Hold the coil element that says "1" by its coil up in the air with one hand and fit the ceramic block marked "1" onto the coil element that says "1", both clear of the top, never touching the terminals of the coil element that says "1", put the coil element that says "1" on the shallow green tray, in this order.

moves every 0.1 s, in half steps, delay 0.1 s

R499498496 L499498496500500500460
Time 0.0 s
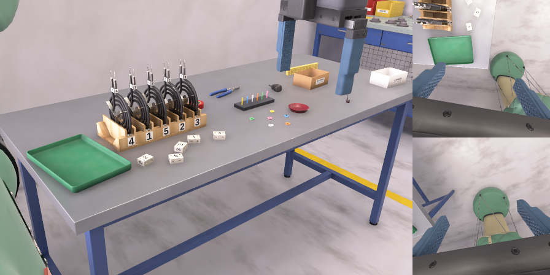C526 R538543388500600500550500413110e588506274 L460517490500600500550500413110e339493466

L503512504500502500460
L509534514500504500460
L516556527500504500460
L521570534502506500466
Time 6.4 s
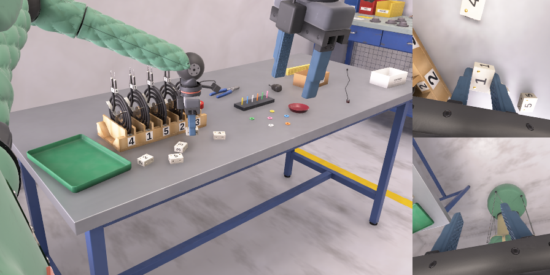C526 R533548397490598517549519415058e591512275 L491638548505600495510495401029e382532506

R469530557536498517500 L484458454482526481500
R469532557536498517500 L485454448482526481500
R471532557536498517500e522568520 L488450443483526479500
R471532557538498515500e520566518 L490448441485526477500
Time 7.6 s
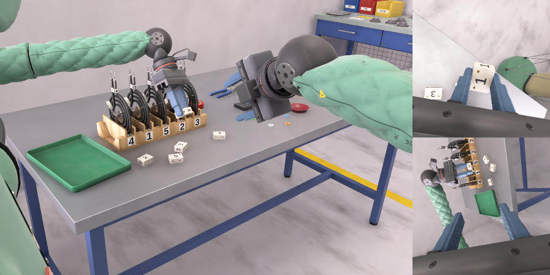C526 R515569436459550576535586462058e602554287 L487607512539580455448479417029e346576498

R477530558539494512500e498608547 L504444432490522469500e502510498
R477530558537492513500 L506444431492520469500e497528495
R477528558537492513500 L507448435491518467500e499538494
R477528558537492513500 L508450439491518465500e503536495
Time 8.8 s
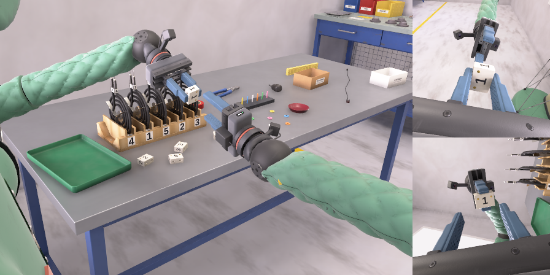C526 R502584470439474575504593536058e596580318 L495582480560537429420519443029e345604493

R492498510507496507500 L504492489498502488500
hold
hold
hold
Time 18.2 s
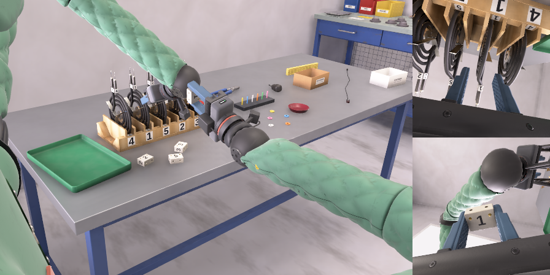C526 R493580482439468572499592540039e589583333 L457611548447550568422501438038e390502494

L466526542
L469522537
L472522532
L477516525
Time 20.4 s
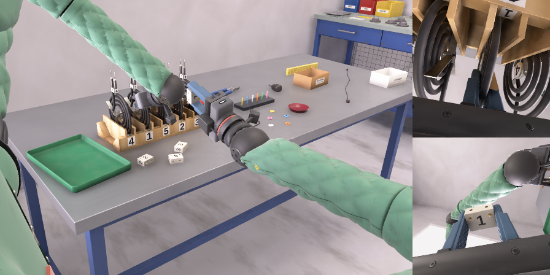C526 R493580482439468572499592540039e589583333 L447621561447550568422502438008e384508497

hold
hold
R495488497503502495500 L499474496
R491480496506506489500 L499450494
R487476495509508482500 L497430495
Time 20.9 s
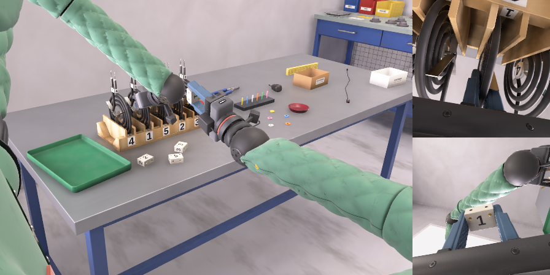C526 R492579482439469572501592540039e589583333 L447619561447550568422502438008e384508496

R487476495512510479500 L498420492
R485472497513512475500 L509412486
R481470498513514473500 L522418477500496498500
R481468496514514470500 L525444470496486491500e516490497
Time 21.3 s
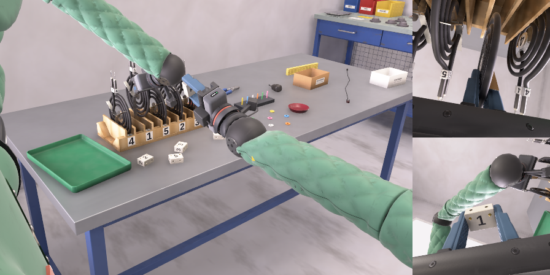C526 R490575482439472575518587547039e588588333 L448604560447550568422502438008e379500491

R478470494514512469500 L526468468494476483500e518508509
R474468495514512469500 L526482466494472481500e522518516
R473466495514512469500 L525484464492472483500
R474466493514510469500 L528482457492470483500
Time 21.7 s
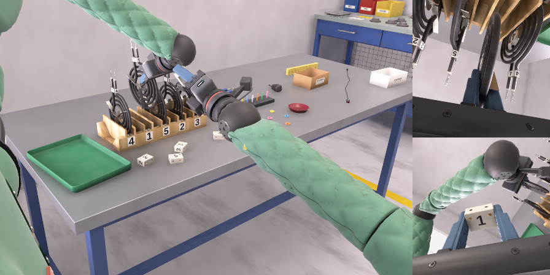C526 R486569482441478578541575552039e584604334 L454596554443558558432507427008e380498490

R474464491514510469500 L531482453494468483500
R474466491514510469500 L533482450495468485500
R472466494514510469500 L534484448493468487500
R472468494514510467500 L535484444493468487500
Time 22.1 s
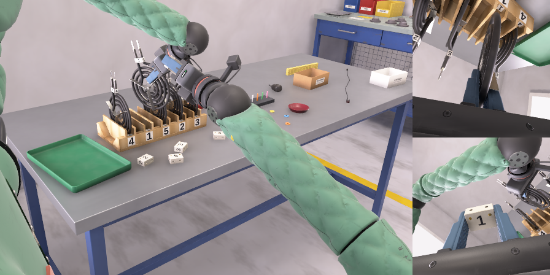C526 R481562481443484580561557555039e578614339 L460593545440568542451510413008e382500492

R473470495514510467500 L537486441493466487500e546498507
R474470495514508467500 L534486438494466489500e560472492
R474472493514506467500 L534486436494466489500e563466487
R476474493511506465500 L535484432494466491500e552482495
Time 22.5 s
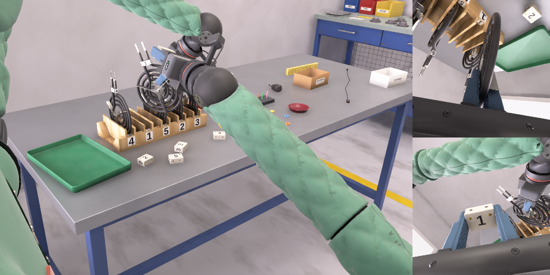C526 R475556481445490583576534555039e577610343 L468591533439576523475509404008e389497491

R476478495511506465500 L531486430493466493500e542498504
R477480497511506465500 L528488429493466493500e536500505
R477484499512506467500 L526490429493466493500
R479486496511506465500 L523492424493464495500
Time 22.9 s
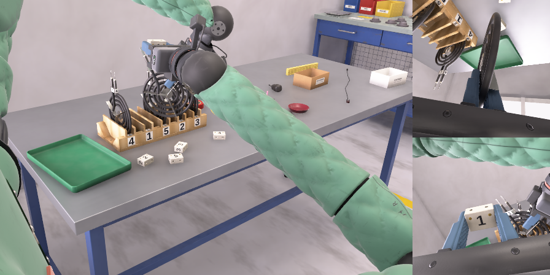C526 R471552480447496585584508553039e579598346 L476589519440580504500505400008e395493489

R483490495511504465500 L519494423493464497500
R485492497511504465500 L515492423492466500500
R487496499510504467500 L511494426492466500500
R487500499508502472500 L506496431494470499500
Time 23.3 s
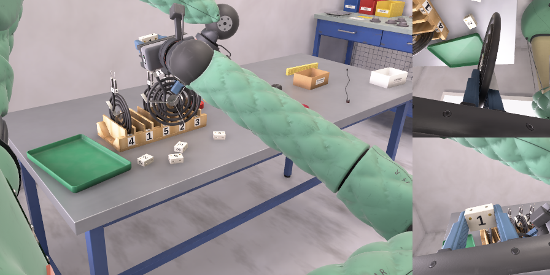C526 R467550481450502587585481549039e580585348 L480588503444581484526499403008e396492489

R492502500507500474500 L502498438494474501500
R494510501504500481500 L500498449494478501500e505520513
R495514503504502489500 L500496461494482501500e501524516
R495512503 L497498476
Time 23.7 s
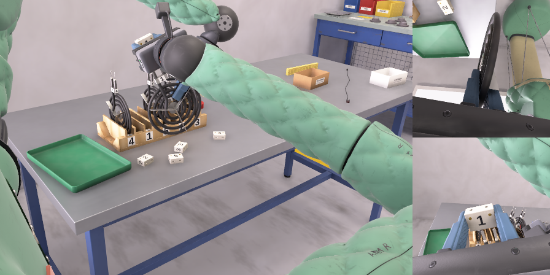C526 R466552481451506587580463547039e581574348 L482588491448580470544495410008e395493489

hold
hold
hold
R499496494 L499494496
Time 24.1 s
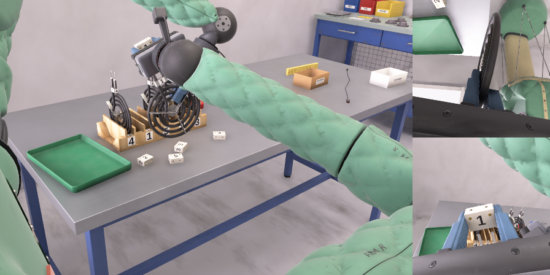C526 R465554482452506588580461546039e580576349 L482589488449579467548494412008e393494490

hold
hold
R497496496 L498496498
hold
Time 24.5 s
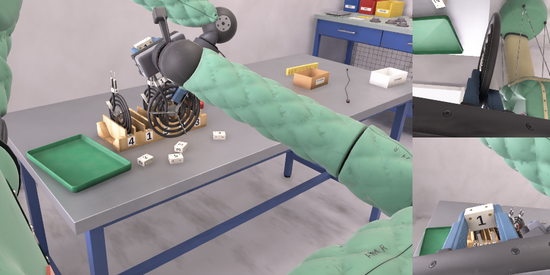C526 R465554482452506588580461546039e580576349 L482588488449579467548494412008e393494490

hold
hold
R500502498500500498500
R500508500
R502510500
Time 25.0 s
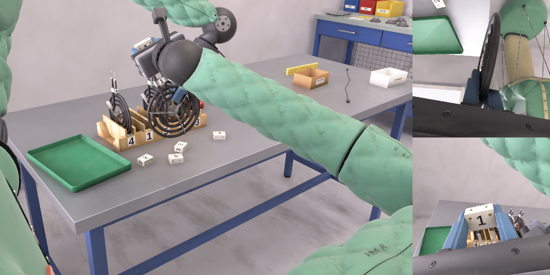C526 R465554482452507588579461546039e580576349 L481589488449579467548494412008e393494490

R504512499
R506510499
R504510497
R504512497
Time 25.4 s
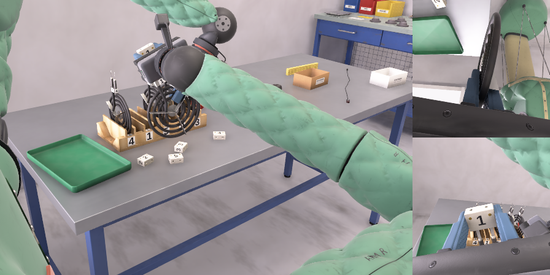C526 R466557483452507588579461546039e580578349 L481589488449579467548494412008e393494490

R506516499
R506516501
R508520500
R508520500
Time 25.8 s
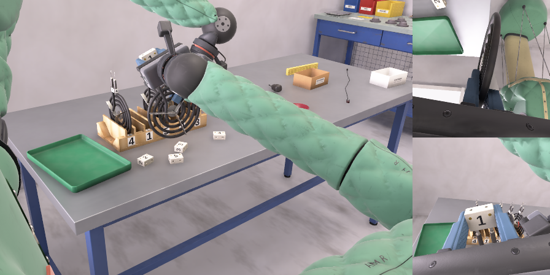C526 R467561483452506588579460546039e581580348 L482589488450580467548494412008e393494490

R508520500
R510520500 L497488495498500502500
R511522502 L497486495
hold
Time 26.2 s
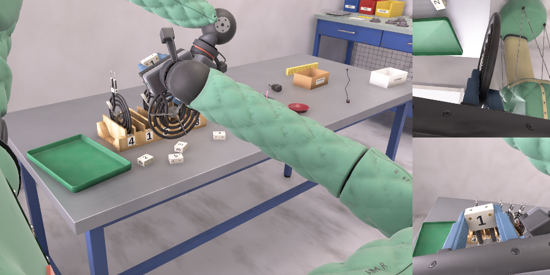C526 R468563483451506587579460547039e581583347 L482590488450580467548494413008e393494490

R506512501498502498500
R504502501
R502494500
R498488498
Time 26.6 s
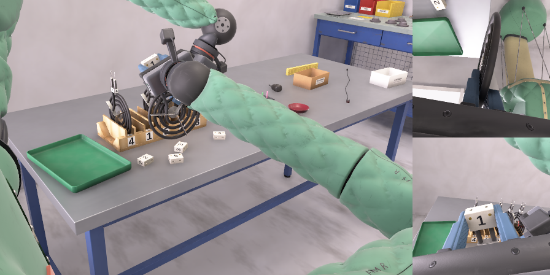C526 R468563483452506587579460547039e581584347 L482589488450580467548494412008e393494490

R495486495
R495486495
hold
hold
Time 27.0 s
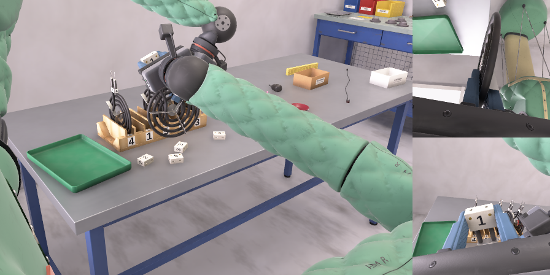C526 R468562483452507588579460546039e581581347 L481588488449579467548494412008e393494490

hold
R495494497502498500523
hold
R497494496
hold
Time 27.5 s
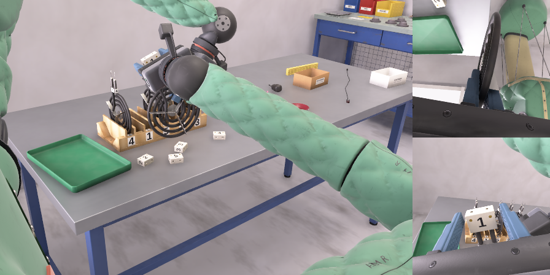C526 R468561483452507587579460547062e581580347 L481588488449579467548494412008e393494490

hold
hold
R508496478
R518494458e520508467 L496496499
R527492443e527508454 L484496503505496505500
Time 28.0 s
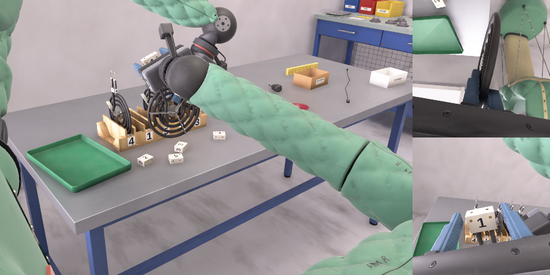C526 R468561482452507587579460547062e582580346 L481589488449579467548494412008e393494490

R530494439e528498449 L468496511510494508500
R534494436e533492440 L451496518513492512500
R533498440500500500500e532492438 L437500523515490515500
R532500446 L424506530520488518500
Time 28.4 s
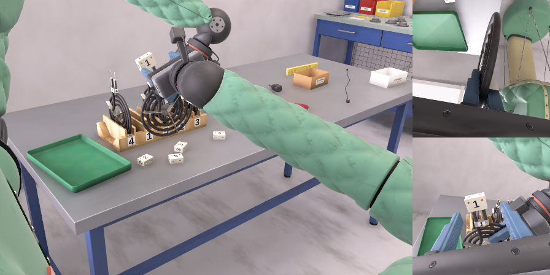C526 R475561470452507587579460546062e588582335 L475589491447579469551501414008e389493489

R526502458 L417514533522488520500
R516500476 L409520533525488521500
L399526535527486523500
R497496496 L399528535529486523500
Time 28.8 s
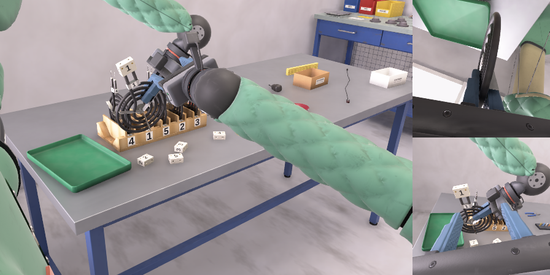C526 R481561462452507587579460546062e593581325 L458593498438575476558522421008e382491486

L401532533529488521500e500486488
L402536530531488520500
L406538528531488520500
L410540527533488520500
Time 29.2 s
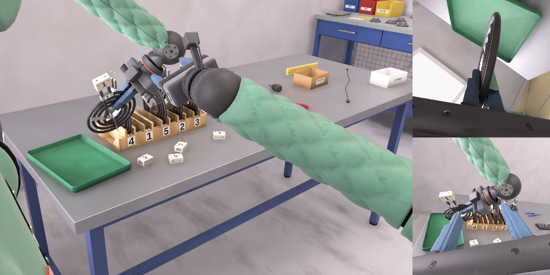C526 R481561462452507587579460547062e593581324 L437601505430569485560546434008e377487481

L417542523532490518500
L419546523534490515500
R499498496 L426544519534490515500
L436542517534492515500
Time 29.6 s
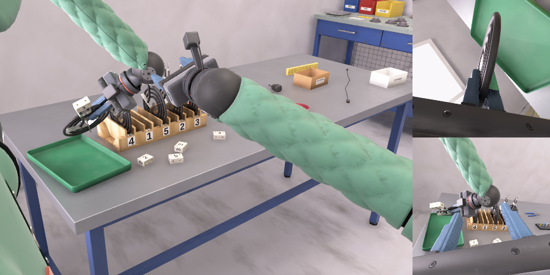C526 R481561462452507587579460547062e593580325 L418611511422562495557568453008e378485480

L446542515533492514500
L455540511533492514500e551522528
L463538508535494513500
L475530505533496512500
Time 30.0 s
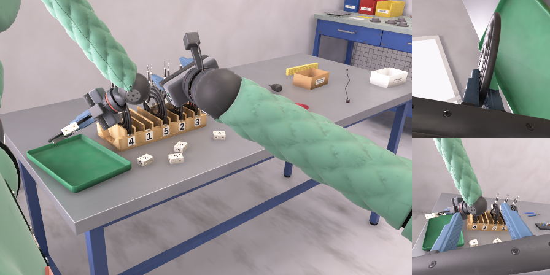C526 R481561461452507587579460547062e593581324 L406621514416554503552582475008e385487483

L486526503526496507500
L494532499515498503500
L497540496507500503500
L500538498
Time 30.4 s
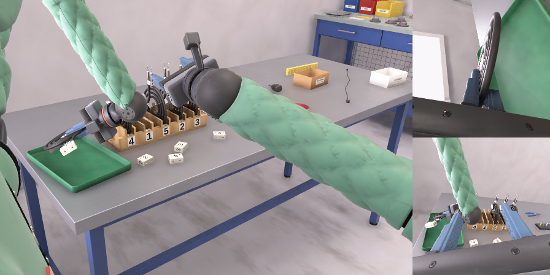C526 R481561461452507587579460547062e593581324 L403629516413547511547588493008e392492488

L500528498
L499514496
hold
R499496496
